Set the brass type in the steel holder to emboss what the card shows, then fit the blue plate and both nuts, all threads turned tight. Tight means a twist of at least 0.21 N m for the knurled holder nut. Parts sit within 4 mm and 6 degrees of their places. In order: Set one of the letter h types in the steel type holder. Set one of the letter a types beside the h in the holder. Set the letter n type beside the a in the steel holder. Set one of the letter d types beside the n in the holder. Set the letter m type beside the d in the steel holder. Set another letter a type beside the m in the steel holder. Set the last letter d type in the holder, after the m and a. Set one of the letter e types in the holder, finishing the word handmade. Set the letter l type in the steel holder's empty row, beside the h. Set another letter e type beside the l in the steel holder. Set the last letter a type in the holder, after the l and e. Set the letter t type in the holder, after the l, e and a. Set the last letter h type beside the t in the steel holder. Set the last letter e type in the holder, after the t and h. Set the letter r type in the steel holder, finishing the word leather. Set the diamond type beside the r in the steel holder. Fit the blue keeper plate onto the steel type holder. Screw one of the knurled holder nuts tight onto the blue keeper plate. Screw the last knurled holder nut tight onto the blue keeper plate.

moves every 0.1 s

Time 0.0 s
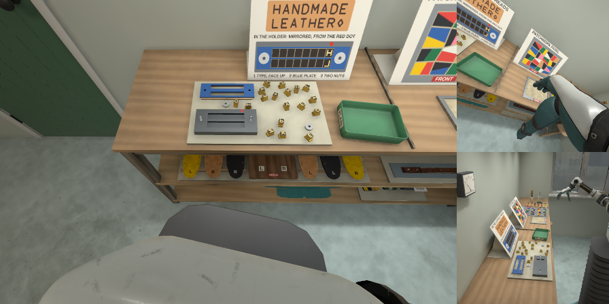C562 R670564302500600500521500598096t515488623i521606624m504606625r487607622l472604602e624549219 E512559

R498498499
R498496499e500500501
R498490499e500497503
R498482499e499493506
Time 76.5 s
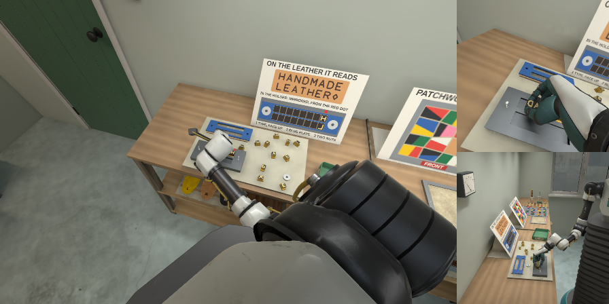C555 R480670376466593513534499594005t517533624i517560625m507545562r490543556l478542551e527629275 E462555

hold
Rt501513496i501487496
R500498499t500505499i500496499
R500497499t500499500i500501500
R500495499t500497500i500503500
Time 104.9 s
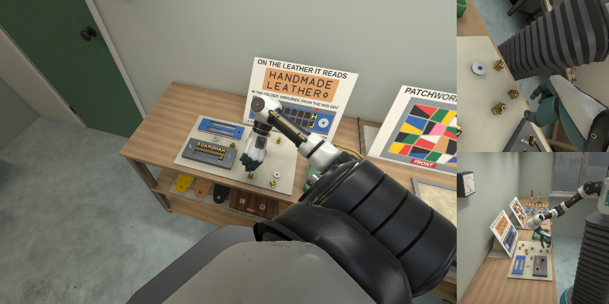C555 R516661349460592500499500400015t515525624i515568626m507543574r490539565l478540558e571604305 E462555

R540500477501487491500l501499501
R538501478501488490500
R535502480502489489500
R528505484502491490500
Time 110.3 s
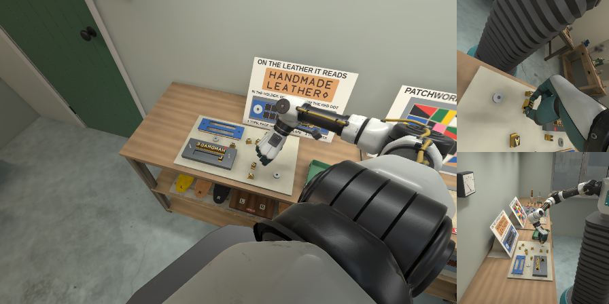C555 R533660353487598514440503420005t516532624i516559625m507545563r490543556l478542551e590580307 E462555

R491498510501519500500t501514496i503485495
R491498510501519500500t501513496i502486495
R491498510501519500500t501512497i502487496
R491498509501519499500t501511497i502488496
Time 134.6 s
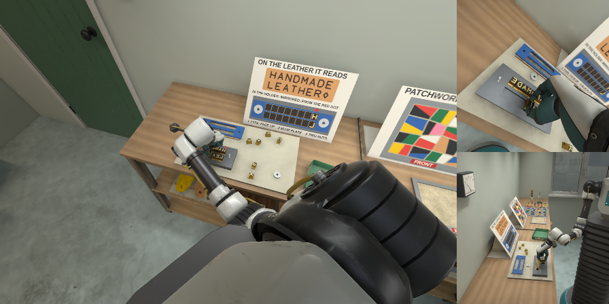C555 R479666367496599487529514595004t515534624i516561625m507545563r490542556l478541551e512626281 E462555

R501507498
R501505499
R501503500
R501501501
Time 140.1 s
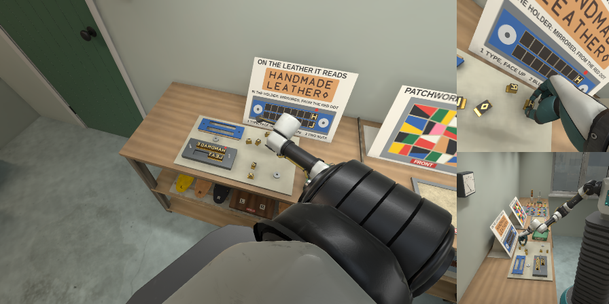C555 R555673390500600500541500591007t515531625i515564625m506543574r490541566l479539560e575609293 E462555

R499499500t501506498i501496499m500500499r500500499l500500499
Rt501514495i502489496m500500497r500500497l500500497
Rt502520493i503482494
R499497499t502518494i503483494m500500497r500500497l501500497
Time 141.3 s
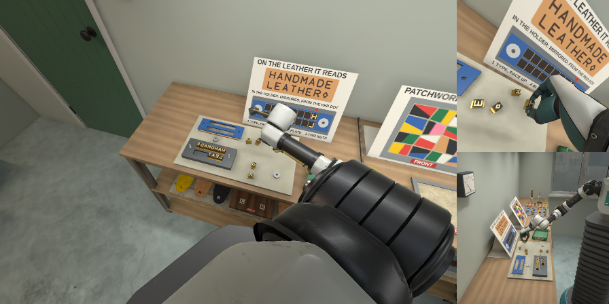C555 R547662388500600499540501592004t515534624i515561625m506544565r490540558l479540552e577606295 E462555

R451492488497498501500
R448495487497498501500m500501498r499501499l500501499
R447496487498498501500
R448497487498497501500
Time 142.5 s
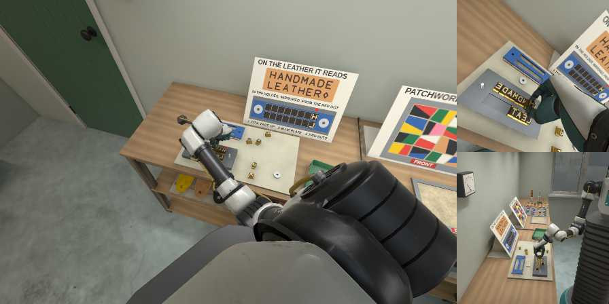C555 R483661371496599488530513594004t515534624i515561625m506545562r490543556l478542551e517626285 E462555

R465506490499498501500
R474507492499499500500
R486505495
hold
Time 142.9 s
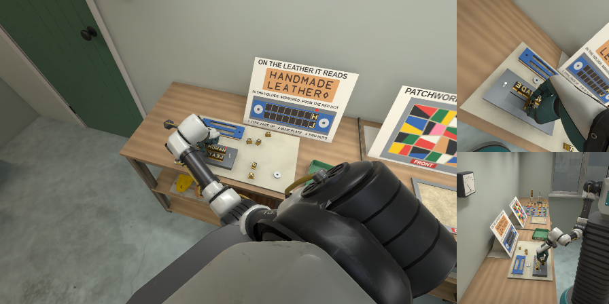C555 R474663369496599486529514595004t515534624i515561625m506545562r490543556l478542551e508624283 E462555

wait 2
R500498499
hold
R500498499
R501498499
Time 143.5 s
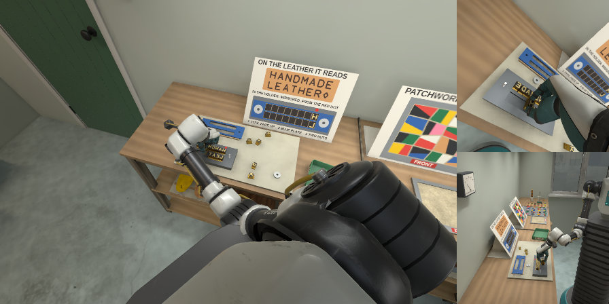C555 R474663369496599486529514595004t515534624i515561625m506545562r490543556l478542551e508624282 E462555

hold
hold
hold
R499502498500499500500
R499506497500498500500
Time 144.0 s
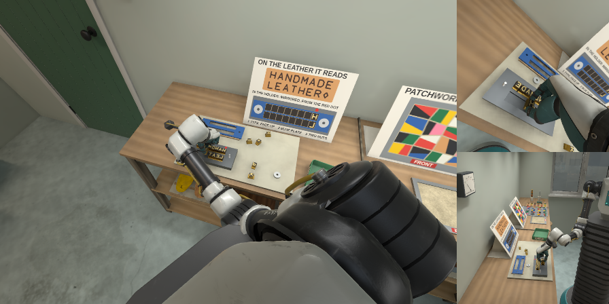C555 R474664369496599486528514595004t515534624i515561625m506545562r490543556l478542551e508624282 E462555

R500508497
R501508498500499500500
R501506499
R501504499
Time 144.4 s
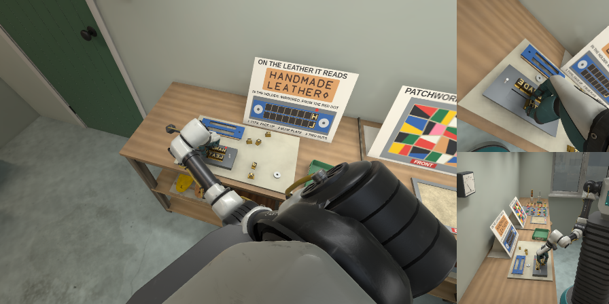C555 R475668368496599486527515595004t515534624i515561625m506545562r490543556l478542551e509625282 E462555

R501501501
R501500501501500500500
R500500500505500498500
R499501497509500497500
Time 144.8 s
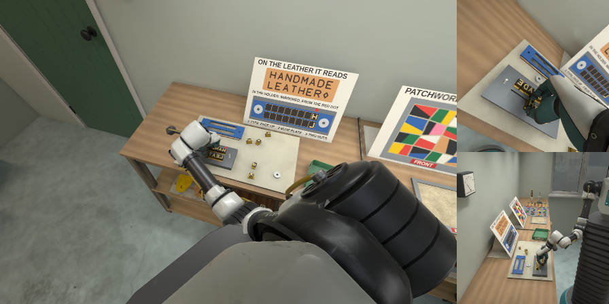C555 R475669369498599490527510596004t516534624i516561625m506545562r490543556l478542551e509625281 E462555

R499503495510500497500
R499503496508500498500
R500502497505500499500
hold
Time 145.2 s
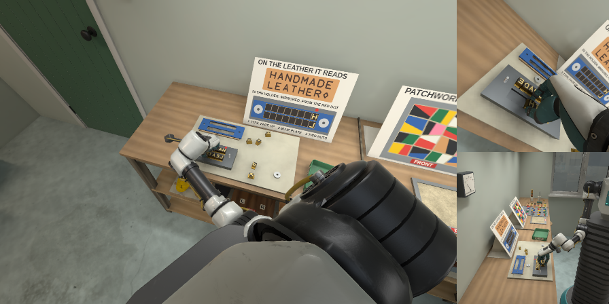C555 R475670368500600500527500596004t516534624i515561625m506545562r490543556l478542551e509626276 E462555

hold
hold
R500498499t501509497i502491497
R500497499t500499500i500499500
R500496499t500498500i500502500
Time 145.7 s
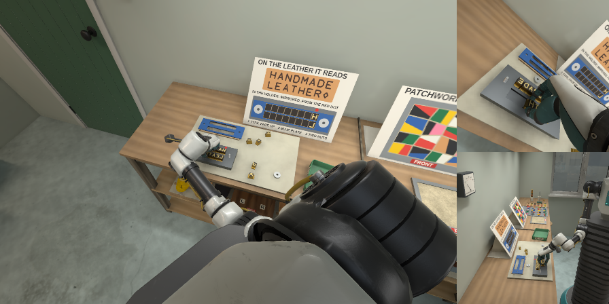C555 R475670368500600500527500596006t515532624i516562625m506545562r490543556l478542551e510626275 E462555

R499494499t500497500i499503500
R499489499
R500484499500501500500t500501500i500501500
R505482501500504500500t500496500i500502500m500499504r500498504l500499503
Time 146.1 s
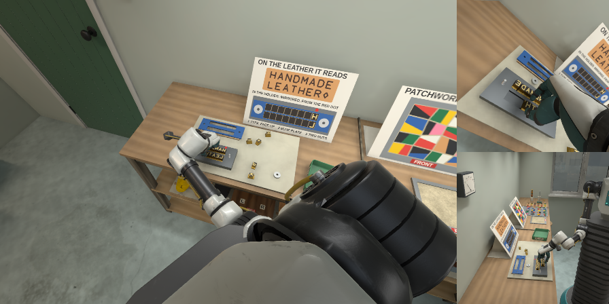C555 R476666368500600500528500596009t515531624i515565625m506545562r490543556l478542551e509626275 E462555

R510483503500507501500i500503500r500499503
R517487505501512502500t500496500m500499508r500498507l501498506
R522493506501516502500t500498500m500500505r500499504l500499504
R525496508501518502500m500500503r500500504l500500503
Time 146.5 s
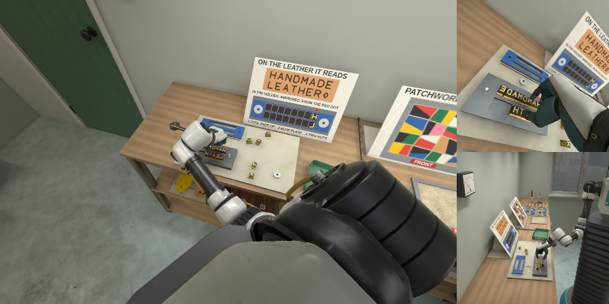C555 R483662371498600501545500589014t515526624i515568625m507543570r490541563l478539557e511626278 E462555

R525497508502518502500m500500502r500500502l500500502
R525497508502519502500m500500502r500500502l501499502
R526497507502519502500m500500502l501500501
R526497508502519502500m500500502r500499501l501500501
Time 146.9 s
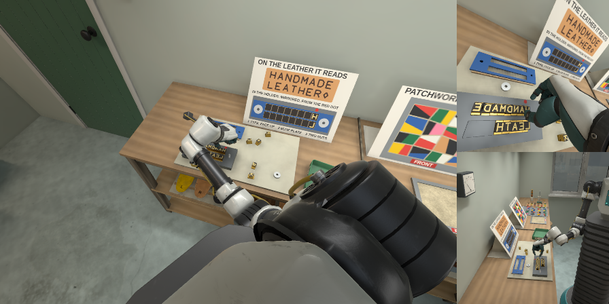C555 R493661374495600505567500574014t515526624i515568625m507543572r490541565l479539559e516626283 E462555

R526498508502519502500m500500502r500499501
R526498508502519502500l500500501
R525499507503519502500r500500501
R525499507503519501500
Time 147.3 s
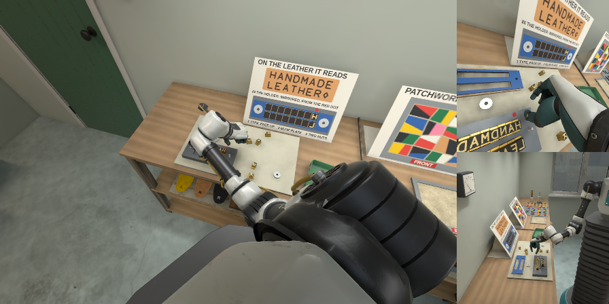C555 R503661378493599509583500556014t515526624i515568625m507543573r490540566l479539560e521625288 E462555

R525499508503519501500
R526500508503519501500
R525501508503519501500
R524503507502518501500
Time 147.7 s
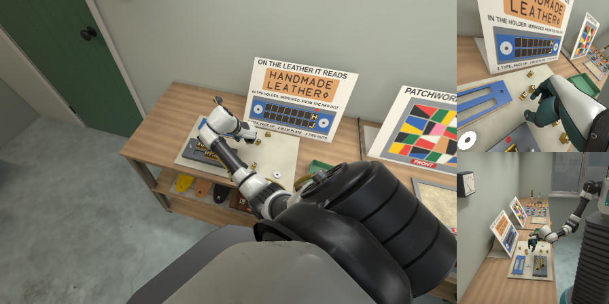C555 R513662381495599515595500532014t515526624i515568625m507543573r490540566l479539560e526623293 E462555

R521504506502516501500
R517506505502513500500
R512506504502510500500
R506504501
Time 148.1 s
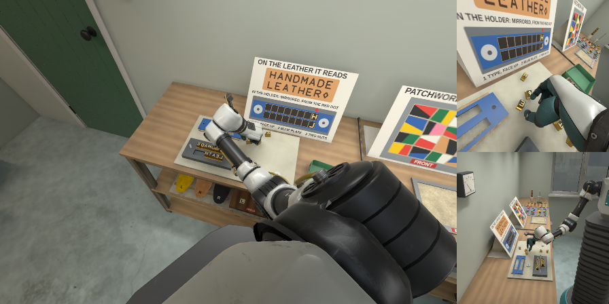C555 R521665384497598519599501512014t515526624i515568625m507543573r490540566l479539560e528621297 E462555

R502501499
R500499499500500499500
R500498499
hold
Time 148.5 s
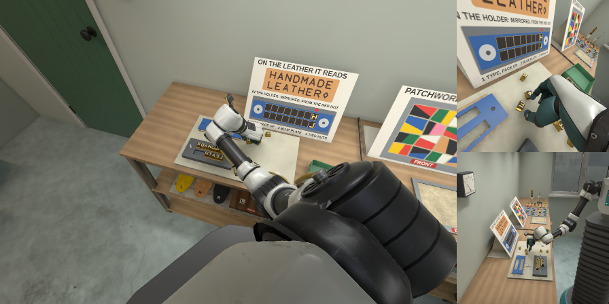C555 R521666384498598519599500511014t515526624i515568625m507543573r490540566l479539560e528621298 E462555

R500501501
R500506507
R500510509
R499513508
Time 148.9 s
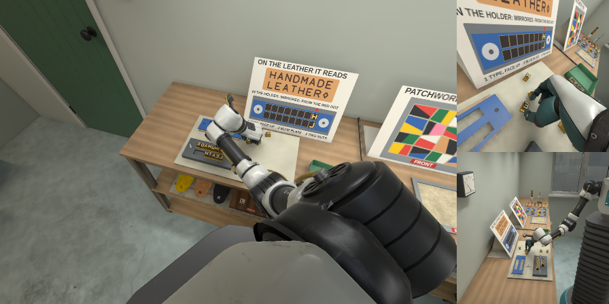C555 R521668387498598518599500512014t515526624i515568625m507543573r490540566l479539560e526620300 E462555

R499513504t500504500i500496500
R499509501
R500505499t500504500i500496500
R500502499t500504500i500496500
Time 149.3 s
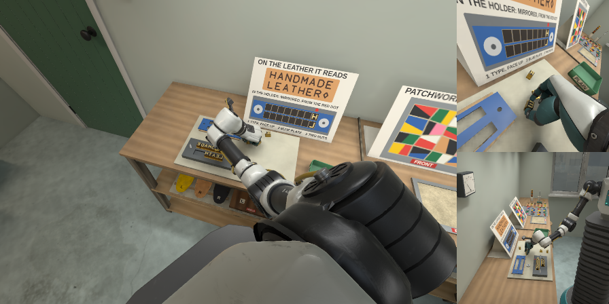C555 R521673388498598518599500512009t515530624i515564625m507543574r490540566l479539560e525620300 E462555

Ri500496500
Rt500501500i500499500
Rt500508497i501492497m500501499r500500498l500500498
Rt501515495i502485495m500500497r500500497
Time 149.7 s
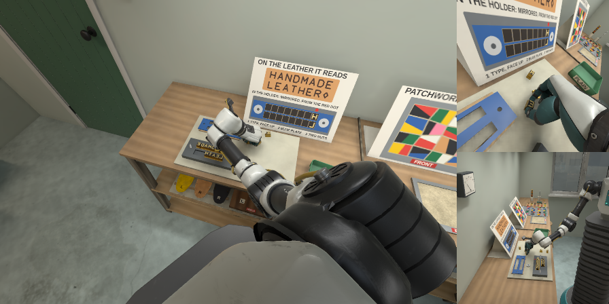C555 R521673388498598518599500512005t515532624i516561625m507544573r490540565l478539559e525620301 E462555

R500495499t502518494i503483494m500500497r500500497l501500497
R500490498t502518494i503483494m500500497r500500497
R500484498i503483494m500500497r500500497l501501497
R500480499m500500497r500500497
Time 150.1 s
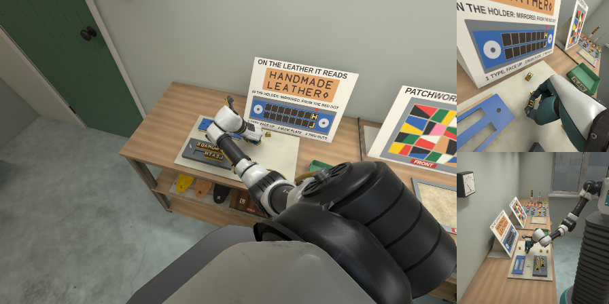C555 R521669388498598519599500512004t515533624i516560625m507544569r490540561l479540555e526620300 E462555

R497477498500498501500m500500497r500500497l500500498
R491477496500495501500i503483493m500500497r500501497l500500498
R485480493500491501500
R479485491500486501500m500500497r500501498l500501498
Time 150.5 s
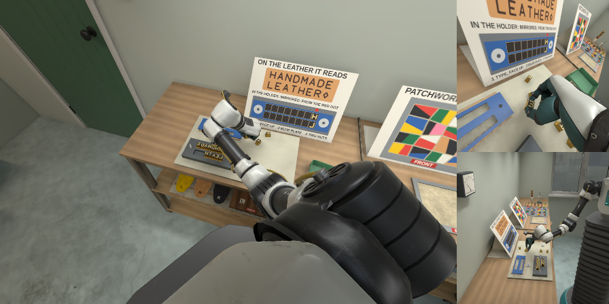C555 R517662386495598518598501521004t515533624i516560625m507544566r490541558l479540553e526621299 E462555

R475490490500483502500
R473493490500482502500
R473496489499482502500t503518494m500501499r499501499l500501499
R472497489499482502500
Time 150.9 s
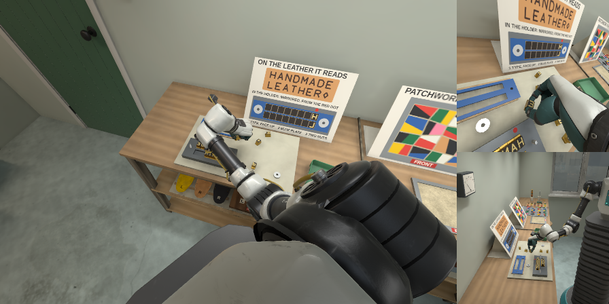C555 R507660383489598516591504542004t515533624i516560625m507544563r490541557l478541552e525623293 E462555

R472497489499481502500
R472497490499481502500
R472498490499481502500
R472498490499481502500
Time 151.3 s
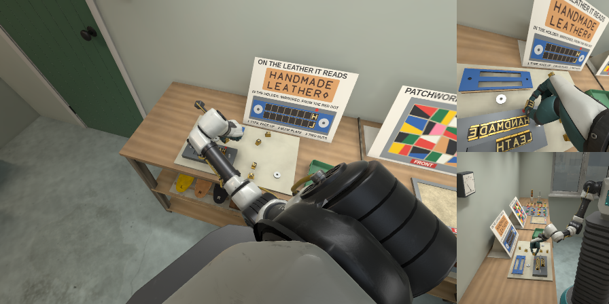C555 R496659379483598510576507564005t515533624i516560625m507545563r490542556l478542551e521625287 E462555

R472499489499481502500
R472499489499482502500
R472500489498482502500
R471500490498481502500
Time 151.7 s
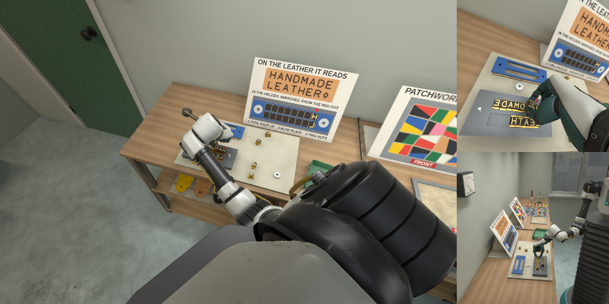C555 R483660374478598501554511584005t515533624i516560625m507545563r490542556l478542551e518626283 E462555

R472501491498482501500
R474503491498483501500
R478505492498486501500
R483507493499489501500
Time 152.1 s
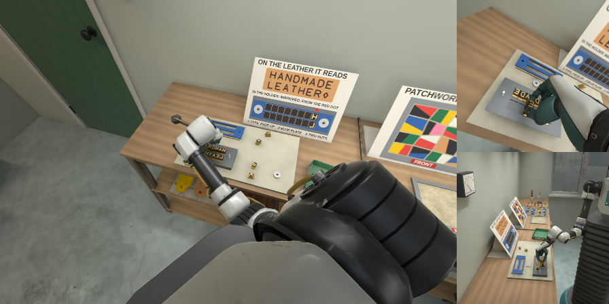C555 R473662371478597494534514593005t515533624i516560625m507545563r490542556l478542551e514626281 E462555

R488505495500492501500
R495502497
hold
hold
hold
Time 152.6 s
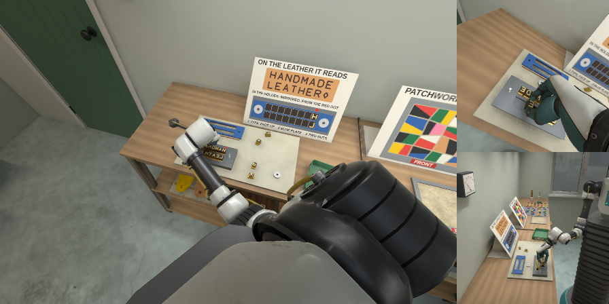C555 R471663370478597493529514595005t515533624i516560625m507545563r490542556l478542551e513626280 E462555

R500502498500502499500
R500506497500503498500
R500509498
R500508498
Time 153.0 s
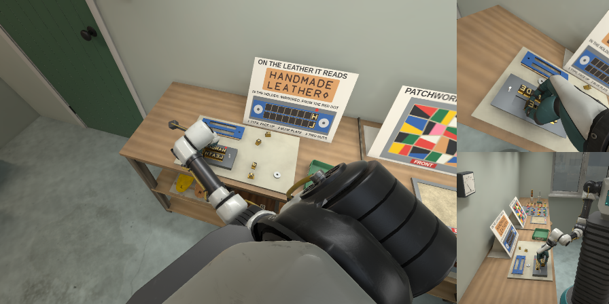C555 R471666369479598493531513594005t515533624i516560625m507545563r490542556l478542551e512626279 E462555

R501507499t504519494i502484494r500501499
R501504499
R501501501
R501500501501500500500
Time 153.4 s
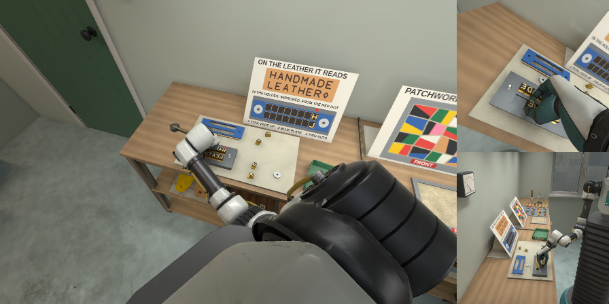C555 R472669369479598493531513594004t518533624i516560625m507545563r490543556l478542551e513626279 E462555

R500500500505500499500
R499501497509500497500t501518494i503483494
R499502496510500497500
R500504496508500497500
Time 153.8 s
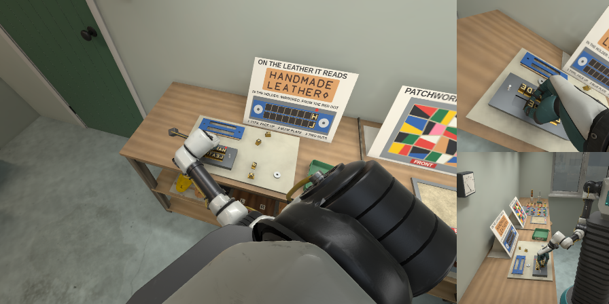C555 R471669370481598501532505595004t518533624i516560625m507545563r490543556l478542551e512627275 E462555

R500504496
R501504497
Rt499516494i503481493
hold
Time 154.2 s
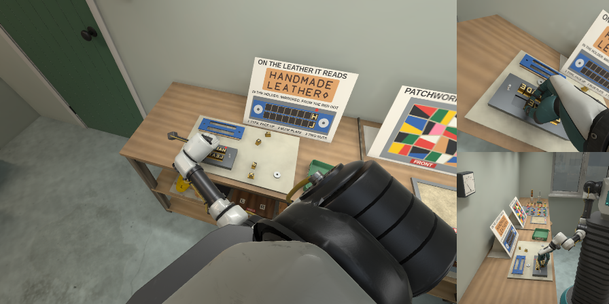C555 R472669370483598506531499595004t518534624i516561625m507545563r490543556l478542551e513627273 E462555

hold
R501500499498500500500
R500496499496500501500
R499490500493500502500
R498484501492500502500
